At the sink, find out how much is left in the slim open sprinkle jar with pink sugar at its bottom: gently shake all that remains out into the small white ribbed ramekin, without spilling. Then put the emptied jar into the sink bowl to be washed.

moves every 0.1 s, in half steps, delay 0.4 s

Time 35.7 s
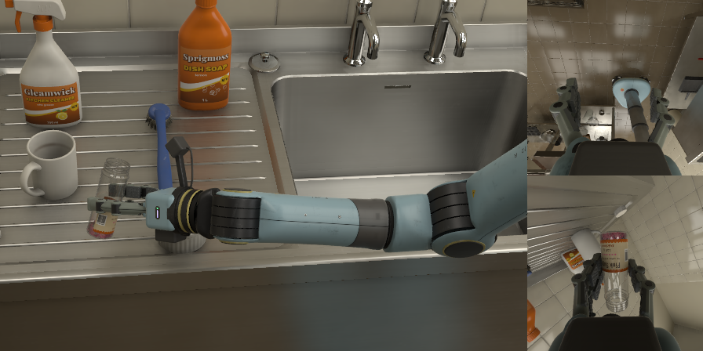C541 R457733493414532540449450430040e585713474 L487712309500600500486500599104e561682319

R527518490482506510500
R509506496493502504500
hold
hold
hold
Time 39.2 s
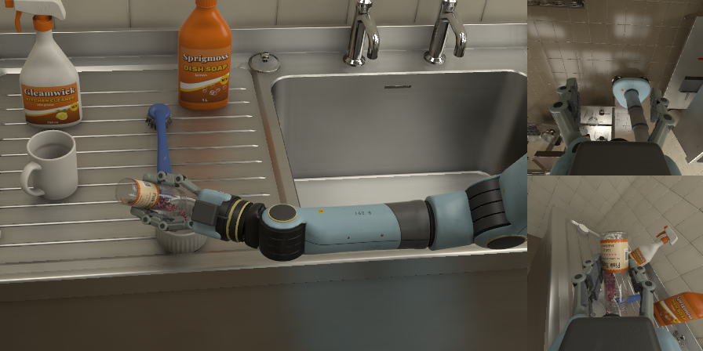C541 R470734501409512541520428566040e600714481 L487712309500600500486500599104e561682319

R511488512475502518500
R511488512478502519500
R513488514478500519500
R513490514477500517500
R515490513477500517500
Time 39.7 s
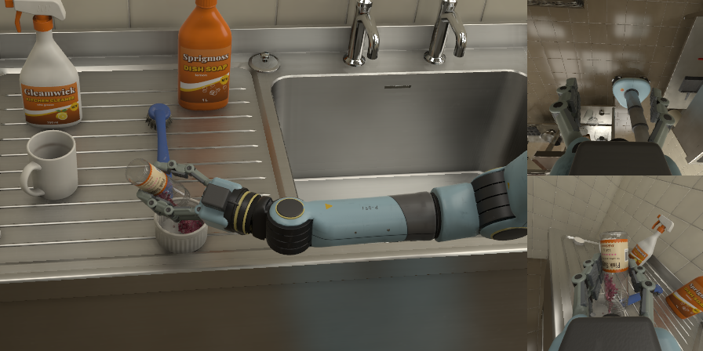C541 R473730504409506541533450580040e603713485 L487712309500600500486500599104e561682319

R515490513478500519500
R515492513476500520500
R515494513476500520500
R515492511474500520500
R516490509476498520500
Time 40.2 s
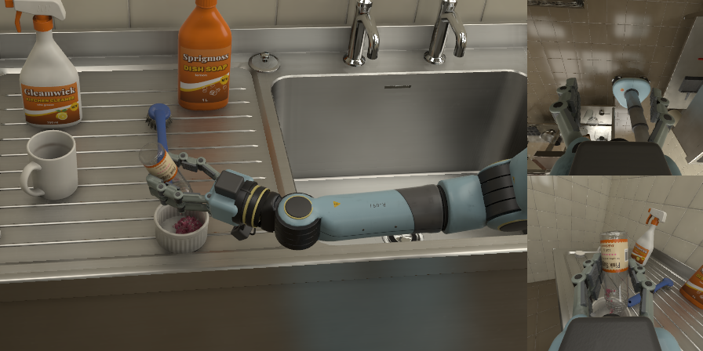C541 R476728508409500541539472588040e605712488 L487712309500600500486500599104e561682319

R517482502485498514500
R512478499
R498494500
R489512505
R498504500
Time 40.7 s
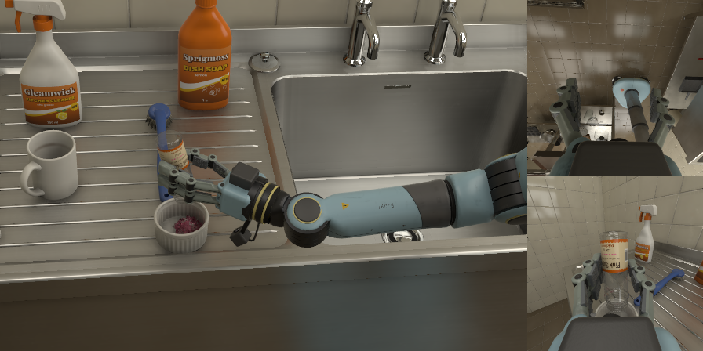C541 R480725510409493541541499591040e609711492 L487712309500600500486500599104e561682319

R509486496
R506494499
R493512504
R496504501
R507488494
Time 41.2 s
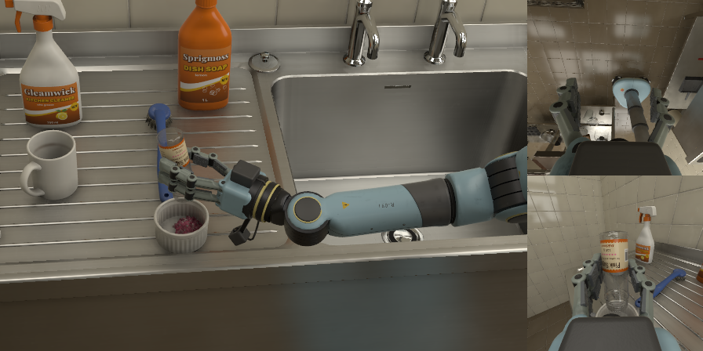C541 R480724510409493541541500591040e609710492 L487712309500600500486500599104e561682319

R506494499
R493512506
R489516505
R492508502
R500500500
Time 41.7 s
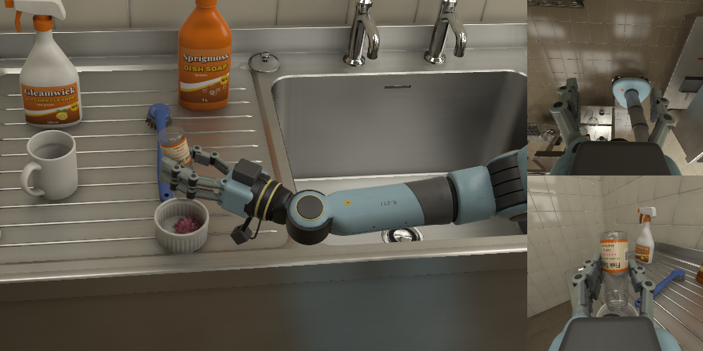C541 R480724510409493541541500591040e609710492 L487712309500600500486500599104e561682319

hold
hold
hold
R501488506489510494500
R504478509477520489500
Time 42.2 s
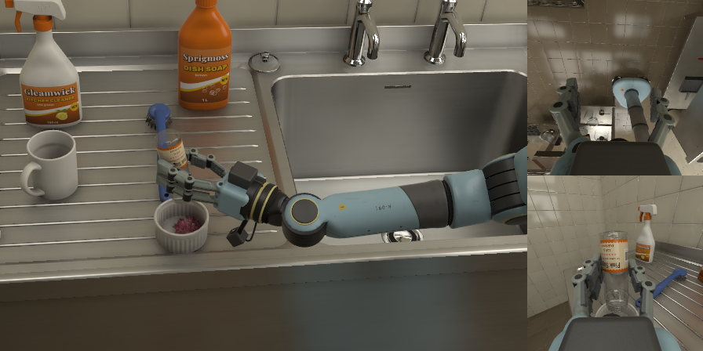C541 R479726511409493541541500591040e607711491 L487712309500600500486500599104e561682319

R505478513474524483500
R506484519474522483500
R508486527472522486500
R511488532472524486500
R514490538474524485500
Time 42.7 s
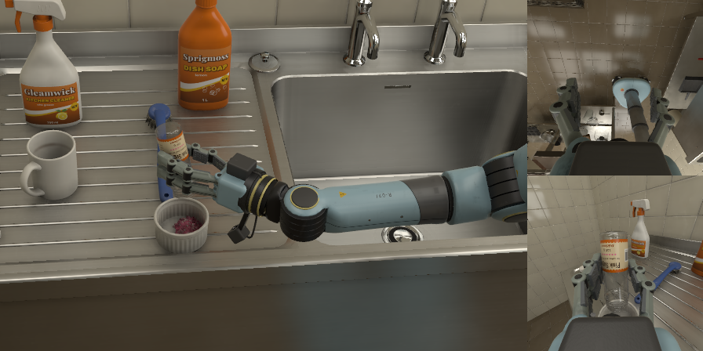C541 R479723513414505551551508585040e606710492 L487712309500600500486500599104e561682319

R518492543474524485500
R521496549474524485500
R526500554472524484500
R531502559472522484500
R534504562474522485500
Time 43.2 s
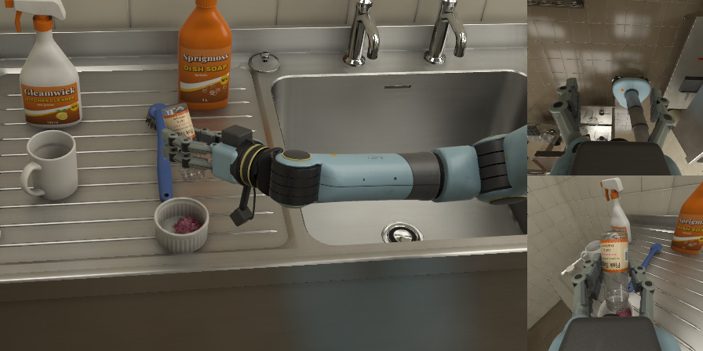C541 R482720521427527563568517571040e602707497 L487712309500600500486500599104e561682319

R541508567474524485500
R546512570474524483500
R551516575472524484500
R558520577472524486500
R564522580474524485500
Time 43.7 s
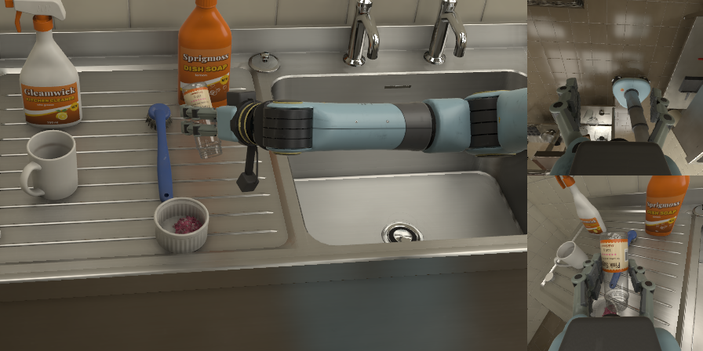C541 R491721538449553567585522548040e598692512 L487712309500600500486500599104e562682319

R569524581474522483500
R573528580474522485500
R576530578475522487500
R580530575477520487500
R579530573479518486500
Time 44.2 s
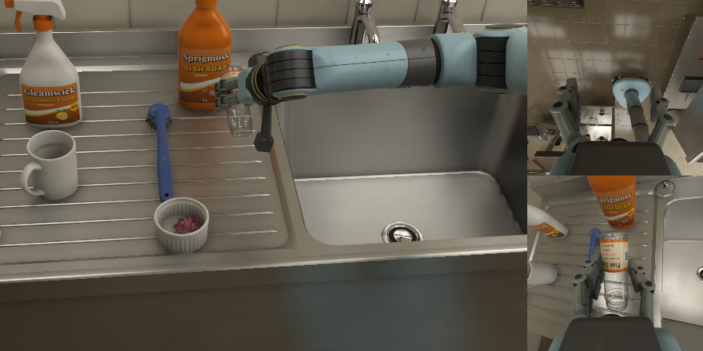C541 R504726556469572562595519526040e600676524 L487712309500600500486500599104e561682319

R581530570479518488500
R580532568479518488500
R580530567481516490500
R579532563484516491500
R572526556488514490500
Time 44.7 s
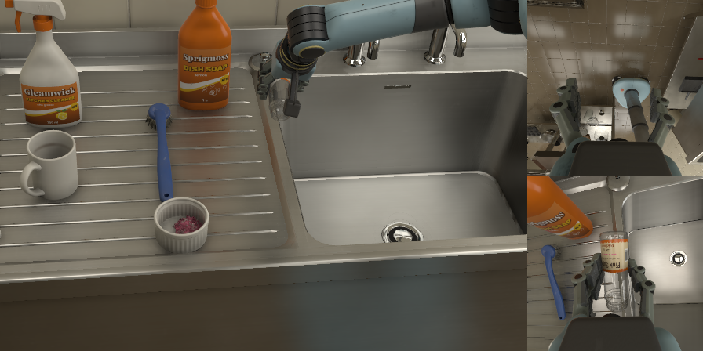C541 R525734577489587549599510505040e602654532 L487712309500600500486500599104e561682319

R558524543490510492500
R534514523495506495500
hold
hold
hold
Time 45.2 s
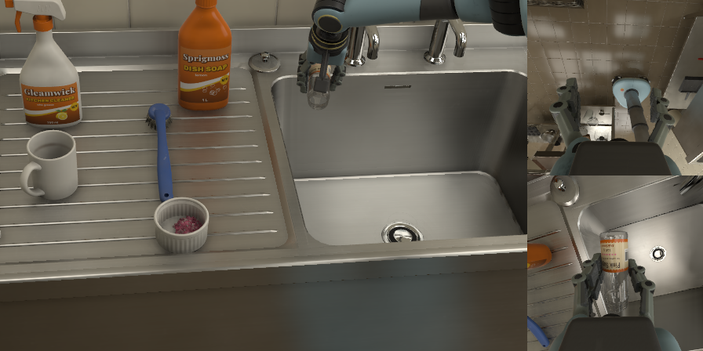C541 R546742594503594535599501489040e603657532 L487712309500600500486500599104e562682319

R502500500
hold
R500502500 L500502500
R500508498e500508502 L500510500e500512500
R500522498e500518502 L500522500e500524500
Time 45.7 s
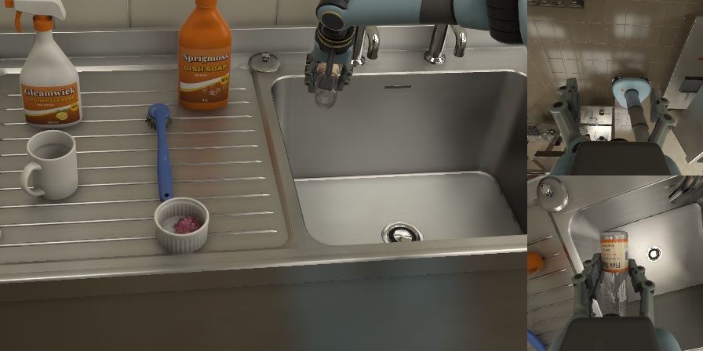C541 R547743595504594534599500488040e603658532 L487712309500600500486500599104e562682319

R500534500e500530502 L502534500e500538500
R500542502e500542500 L500542500e500544500
R500552500e500554498 L502554500e502550500
R500554500e499558496 L500556500e502550500
R500552500e500552498 L500552500e500548500
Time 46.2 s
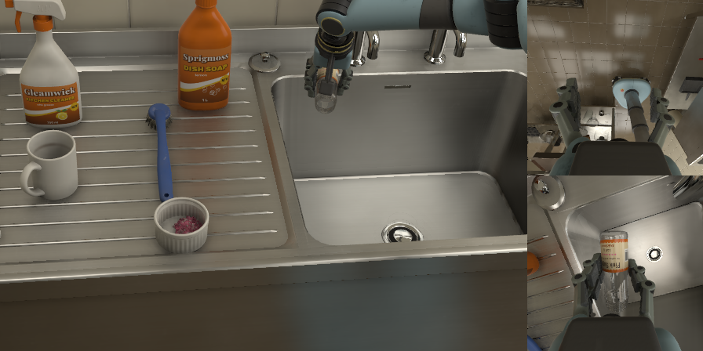C541 R547746595504594534599500488040e603660532 L487716309500600500486500599104e561684320

R502546500e500544500 L500546498e500546500
R502540500e500536502 L500542498e498544500
R500538500e498536502 L500542500e498544500
R500542498e498540500 L500546500e498546500
R500544500e498542500 L502550500500500498500e500546500
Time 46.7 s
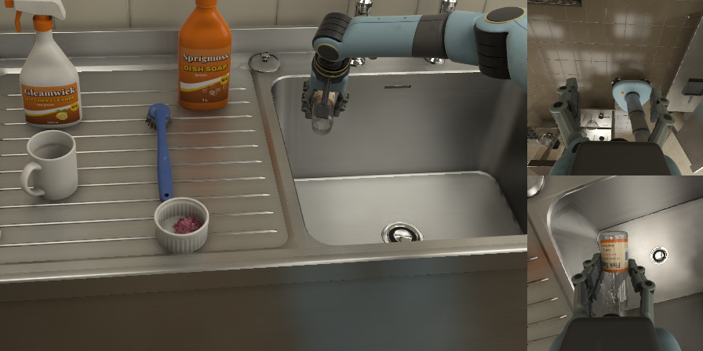C541 R548761595504594534599500488040e603676531 L487731309500600500486500599104e562699320

R500542500e498540500 L502552500e500546500
R500540500e498538500 L502550500e500546500
R500538500e498532502 L502544500e498544498
R502540500e498532502 L502546500502500498500e498544498
R502542500e498536502 L502552500e498546498
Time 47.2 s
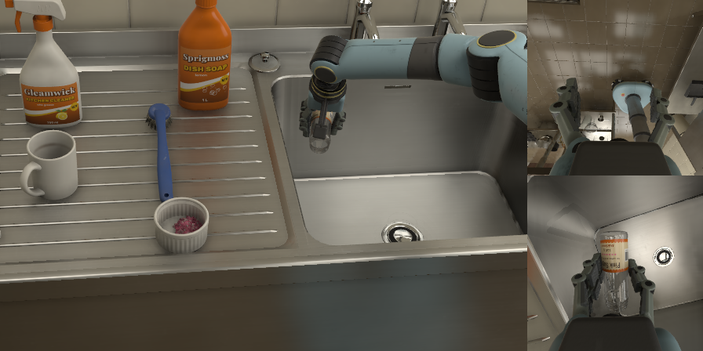C541 R548771595505594534599500488040e603684531 L487742309501600500486500599104e561709320

R500542500e496536501 L502554500e498548500
R500540500e497534503 L502552500500500498500e498548500
R500534498e495522505 L502544500e496546501
R500526498e493506506 L500532500e496540499
R500512500e493500504 L500518500e498524498
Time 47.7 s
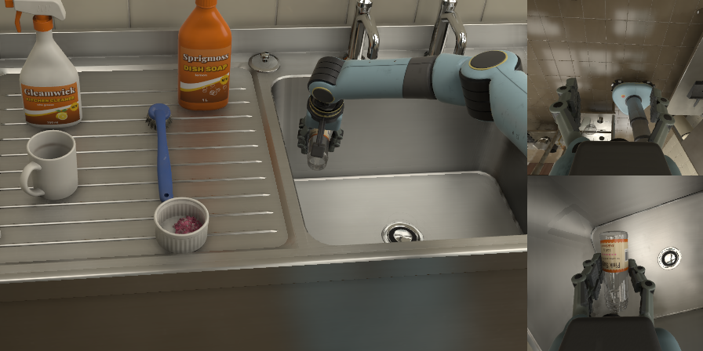C541 R548783595504594534599500488040e602696532 L487757309502600501486499599104e561724319

hold
R502498500
hold
hold
hold
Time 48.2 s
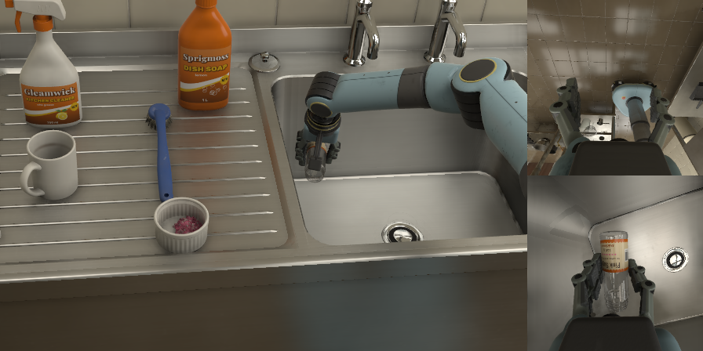C541 R547789595504594534599500488040e601698533 L487764309503600501486500599104e561732319

R509514494
R518530488
R525540484
R529542483
R531548481
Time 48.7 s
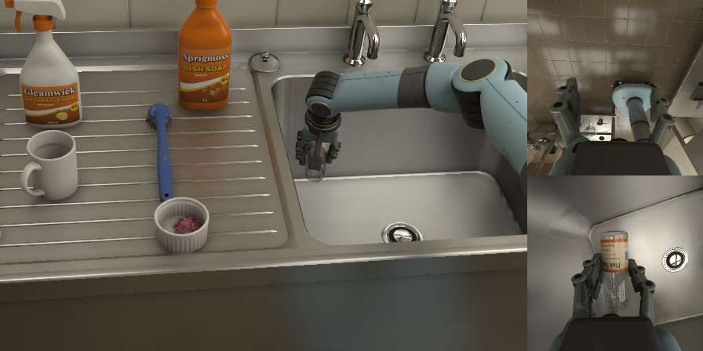C541 R548790595504594534599500488040e601699533 L487764309503600501486500599104e561732319

R532552479
R532554479
R532554479
R529554481
R529554483
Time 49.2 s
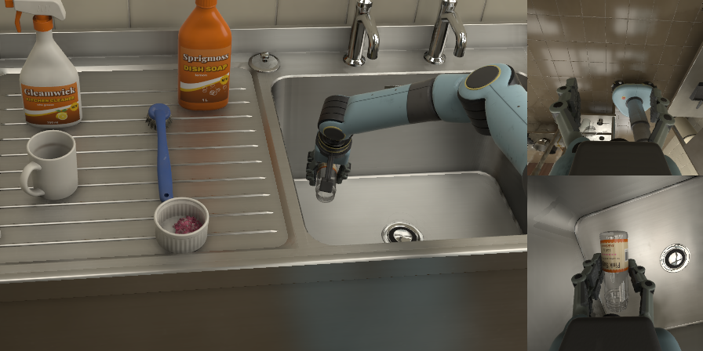C541 R555802590504594534599500488040e606703532 L487764309503600501486500599104e561732319

R527554484
R523550485
R518546488
R516540490
R512534491
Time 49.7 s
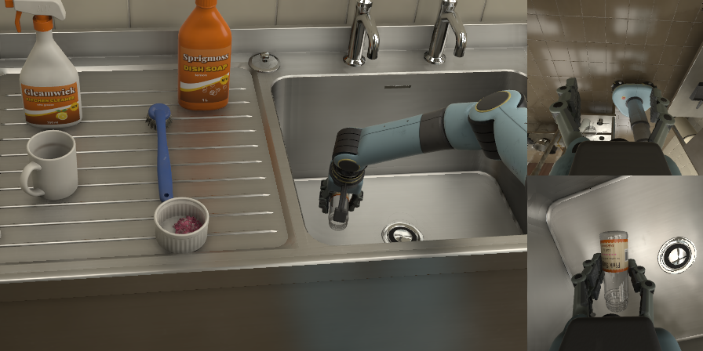C541 R563817586504594534599500488040e612714529 L487764309503600501486500599104e561732319

R509528494
R505522497
R503518497
hold
hold
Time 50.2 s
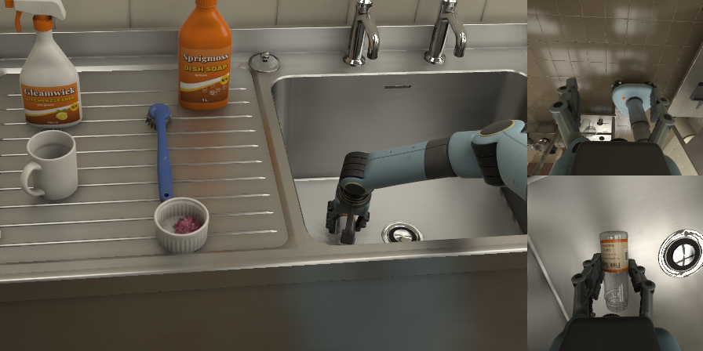C541 R567826583504594534599499488040e613723525 L487764309503600501486500599104e561732319

hold
R503506497500500498530
hold
hold
hold
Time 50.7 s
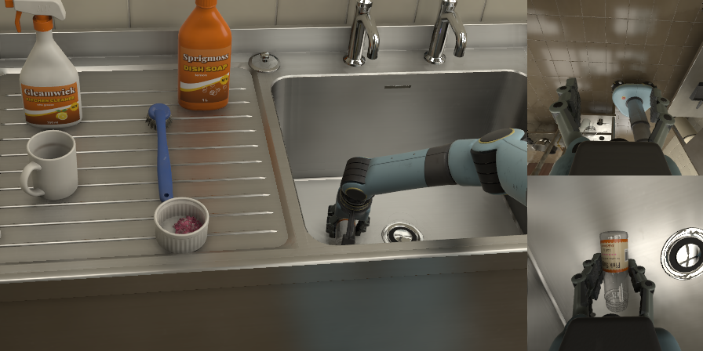C541 R567829583504594534599500489040e613726524 L487764309503600501486500599104e561732319

hold
hold
R498492500500500500519
R495478503
R490458508
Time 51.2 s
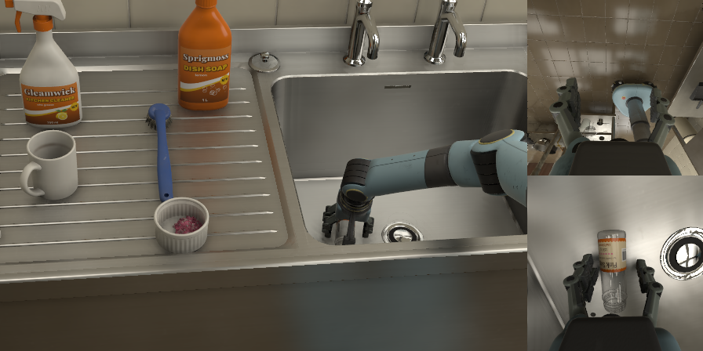C541 R568829583504594534599500489068e613726523 L487764309503600501486500599104e561732319

R483442514
R475434516498500500514
R469430519
R471436519
R475446516
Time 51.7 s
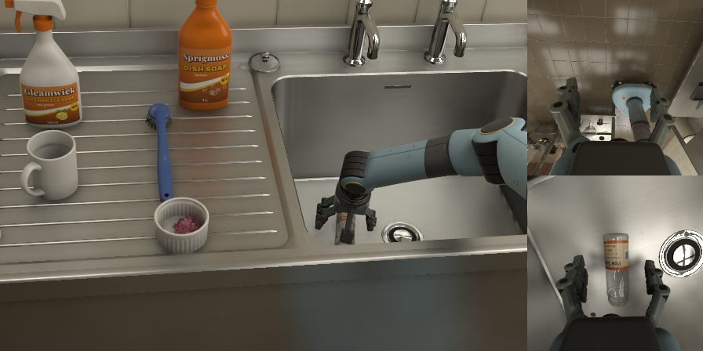C541 R565822584504594535599500489090e613719527 L487764309503600501486500599104e561732319

R482464510
hold
hold
hold
hold
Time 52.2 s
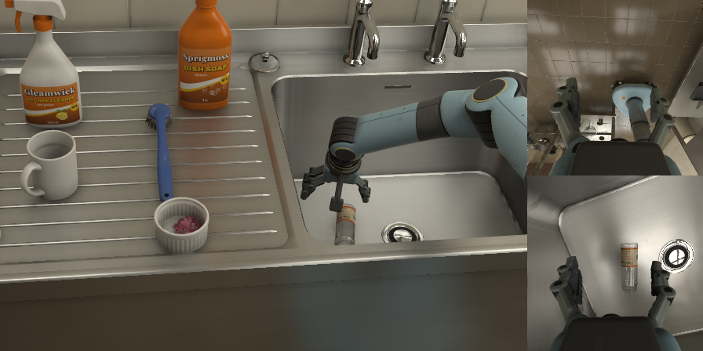C541 R558807588504594534599500489104e608706532 L487764309503600501486500599104e561732319

R500498502 L500498500
R500492502 L500492500
R500484500e502488500 L500482500e500482500
R500472498e503482497 L500470500e502466500
R502462500e505472497 L502460500e502454500
R502452500e502456502 L502454500e502452500
R500444500e499440504 L500446500e500448498
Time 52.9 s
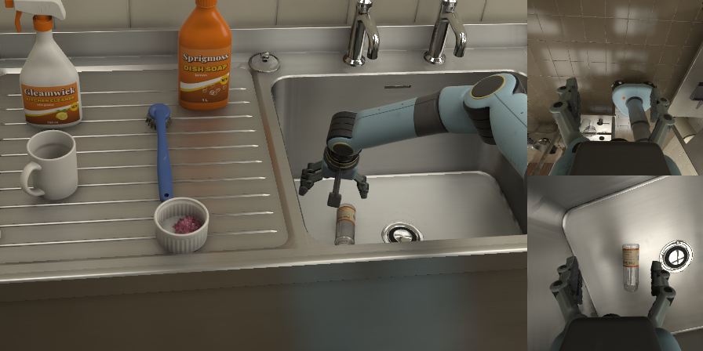C541 R558806589504594534599500488104e608705532 L487764309503600501486500599104e560732319

R500446498e499442504 L500446498e500448498
R502452500e502456502 L502452500e500452500
R502456500e504464499 L502458500e502454500
R500456500e504464499 L500458500e502452500
R500456500e504462499 L500456500e500452500
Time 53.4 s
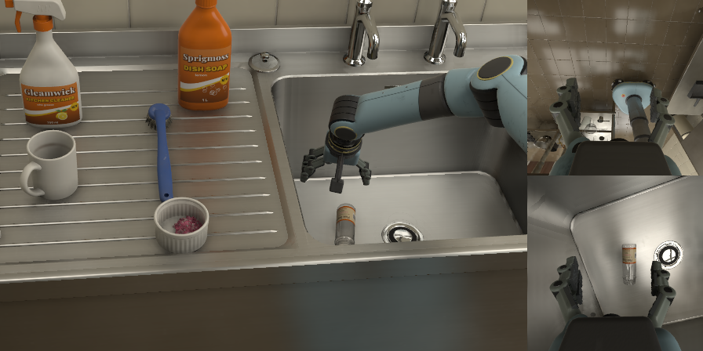C541 R558795589503594534599501489104e608695532 L487753309503600501486500599104e561720319

R502456500e502460500 L500454500e500454500
R502458500e504464499 L502458500e502456500
R502458500e504464499 L502458500e502454500
R502456500e503462497 L502458500e502454500
R500452500e502456500 L500454500e500450500
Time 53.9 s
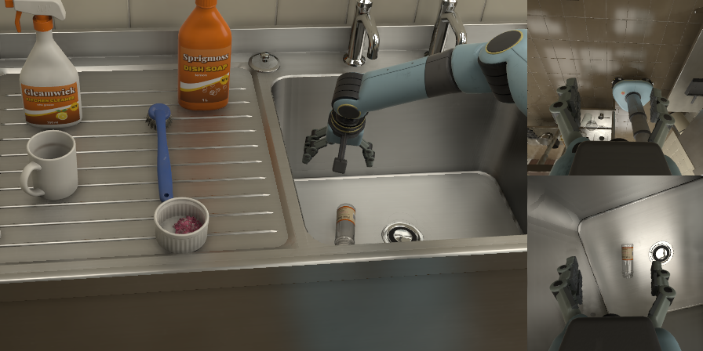C541 R558783589504594534599500489104e609683532 L487741309503600501486500599104e561708319

R500452500e500456500 L500454500e500452500
R500456500e502460500 L500456500e500454500
R502456500e502460500 L500456500e500454500
R502454500e500456500 L502454500e500452500
R500454500e502458500 L502454500e500452500
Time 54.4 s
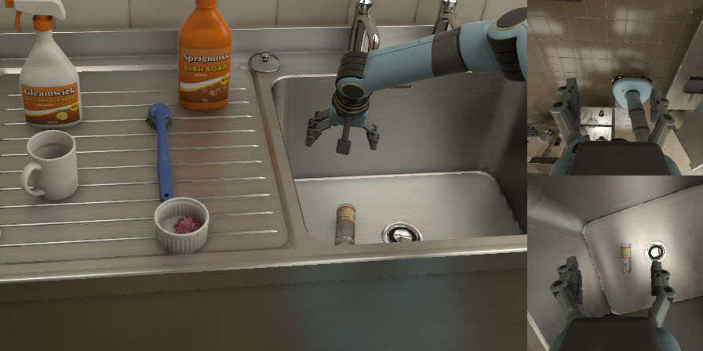C541 R558772589504594534599500488104e609673532 L487729309503600501486500599104e561695320

R500460500e501468496 L502462500e502456500
R502470498e503480493 L500470498e502460500
R502482498e501488496 L500482500e500472500
R500492500 L502492500
R500498500
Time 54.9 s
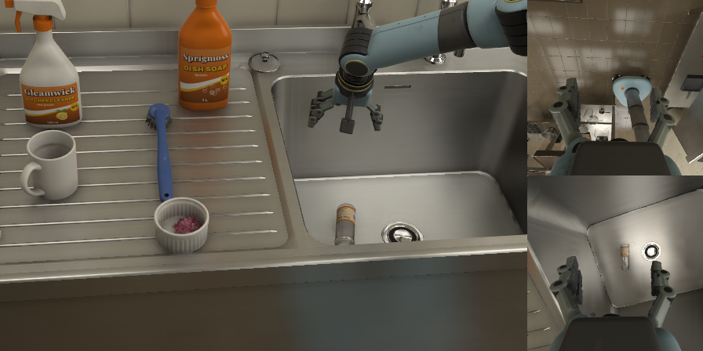C541 R558759589504594534599500489104e610660532 L487716309503600501486500599104e561681320

hold
hold
hold
L500498500
hold
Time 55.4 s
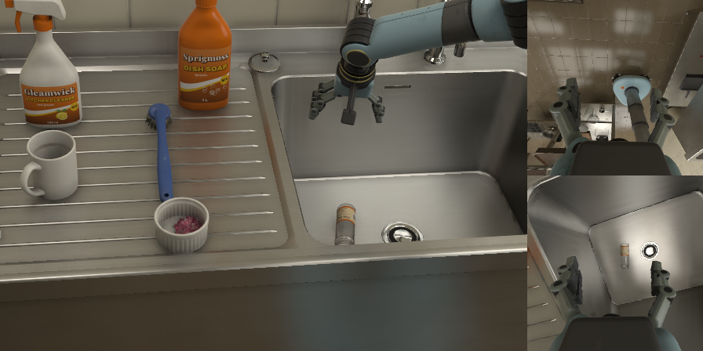C541 R558756589504594534599500488104e610659531 L487713309503600501486500599104e562678320

hold
hold
hold
hold
hold
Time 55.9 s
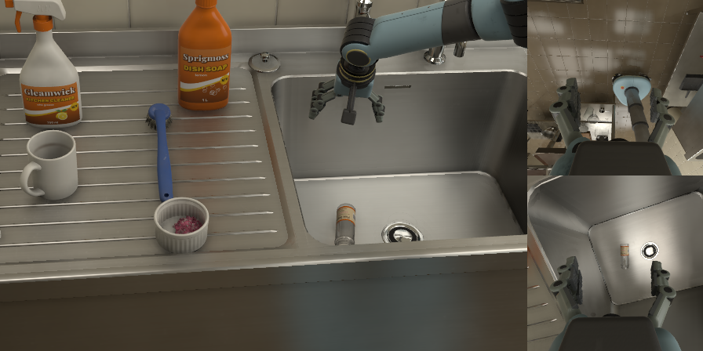C541 R558756589504594534599500488104e610659531 L487713309503600501486500599104e562677320

hold
hold
hold
hold
hold
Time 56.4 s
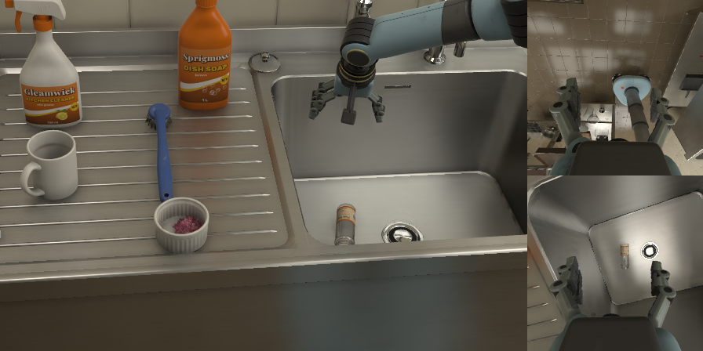C541 R558756589504594534599500488104e610659531 L487713309503600501486500599104e562677320

done
